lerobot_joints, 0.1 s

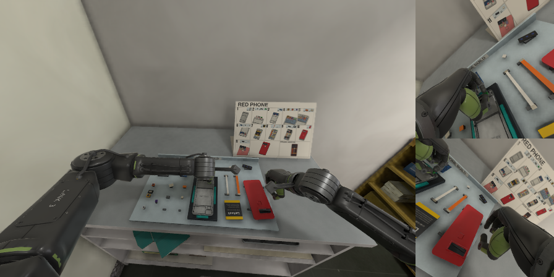R joints 34 56 -40 131 40 -82 48, 425 -215 71, 1 1 -100, 99 14 1, 5, tips 17 33 106, 18 61 108, 6 44 75, -10 40 66, -21 39 60. L joints 77 23 -94 104 39 -81 88, 495 23 32, 0 0 -100, -100 -1 0, 0, tips 18 -35 106, 19 -54 108, 6 -44 68, -10 -41 61, -22 -40 55. Torso joints 376. Base. Camera 109 5 558, 79 6 -61, 7 -100 0
{"right_j1.pos": 34.2, "right_j2.pos": 56.3, "right_j3.pos": -40.1, "right_j4.pos": 131.1, "right_j5.pos": 40.0, "right_j6.pos": -81.7, "right_j7.pos": 48.2, "right_grip.pos": 5, "right_thumb_x.pos": 17.5, "right_thumb_y.pos": 32.7, "right_thumb_z.pos": 106.0, "right_index_x.pos": 18.1, "right_index_y.pos": 61.4, "right_index_z.pos": 107.8, "right_middle_x.pos": 6.3, "right_middle_y.pos": 43.7, "right_middle_z.pos": 74.5, "right_ring_x.pos": -9.8, "right_ring_y.pos": 40.1, "right_ring_z.pos": 66.3, "right_little_x.pos": -21.3, "right_little_y.pos": 38.7, "right_little_z.pos": 59.7, "left_j1.pos": 76.6, "left_j2.pos": 22.7, "left_j3.pos": -94.1, "left_j4.pos": 104.0, "left_j5.pos": 38.6, "left_j6.pos": -81.3, "left_j7.pos": 88.2, "left_grip.pos": 0, "left_thumb_x.pos": 17.7, "left_thumb_y.pos": -35.4, "left_thumb_z.pos": 106.0, "left_index_x.pos": 18.7, "left_index_y.pos": -54.3, "left_index_z.pos": 108.0, "left_middle_x.pos": 6.1, "left_middle_y.pos": -44.2, "left_middle_z.pos": 68.4, "left_ring_x.pos": -9.6, "left_ring_y.pos": -41.0, "left_ring_z.pos": 60.9, "left_little_x.pos": -21.6, "left_little_y.pos": -40.1, "left_little_z.pos": 55.4, "t1.pos": 375.5, "forward.pos": 0.0, "left.pos": 0.0, "turn_left.pos": 0.0}

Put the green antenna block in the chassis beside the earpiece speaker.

{"right_j1.pos": 34.2, "right_j2.pos": 56.3, "right_j3.pos": -40.1, "right_j4.pos": 131.1, "right_j5.pos": 40.0, "right_j6.pos": -81.7, "right_j7.pos": 48.2, "right_grip.pos": 5, "right_thumb_x.pos": 17.5, "right_thumb_y.pos": 32.6, "right_thumb_z.pos": 106.0, "right_index_x.pos": 18.0, "right_index_y.pos": 61.6, "right_index_z.pos": 107.8, "right_middle_x.pos": 6.0, "right_middle_y.pos": 43.9, "right_middle_z.pos": 74.3, "right_ring_x.pos": -9.8, "right_ring_y.pos": 40.1, "right_ring_z.pos": 66.4, "right_little_x.pos": -21.5, "right_little_y.pos": 38.7, "right_little_z.pos": 59.3, "left_j1.pos": 76.0, "left_j2.pos": 22.8, "left_j3.pos": -94.3, "left_j4.pos": 103.6, "left_j5.pos": 37.9, "left_j6.pos": -80.7, "left_j7.pos": 88.4, "left_grip.pos": 0, "left_thumb_x.pos": 17.3, "left_thumb_y.pos": -37.8, "left_thumb_z.pos": 105.2, "left_index_x.pos": 18.7, "left_index_y.pos": -52.4, "left_index_z.pos": 107.0, "left_middle_x.pos": 6.0, "left_middle_y.pos": -44.2, "left_middle_z.pos": 68.4, "left_ring_x.pos": -9.6, "left_ring_y.pos": -41.1, "left_ring_z.pos": 60.8, "left_little_x.pos": -21.4, "left_little_y.pos": -40.2, "left_little_z.pos": 55.4, "t1.pos": 375.5, "forward.pos": 0.2, "left.pos": -0.1, "turn_left.pos": 0.0}
